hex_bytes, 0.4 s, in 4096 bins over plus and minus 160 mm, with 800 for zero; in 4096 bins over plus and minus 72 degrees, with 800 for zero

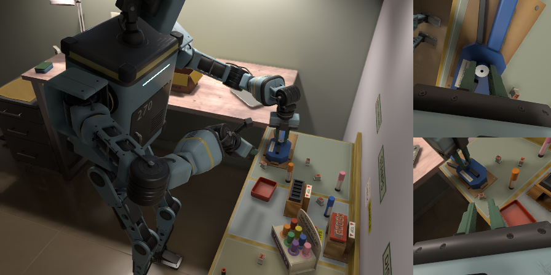R 161 766 966, 60 64 48, 62 1 -79, 23. L 307 858 1144, 1 100 0, 99 -1 -17, 24. Base. Camera 1770, 0 59 80, 100 0 0

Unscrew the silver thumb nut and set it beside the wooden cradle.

800800800800800800CAE80280680A7FF805547DFB800800800
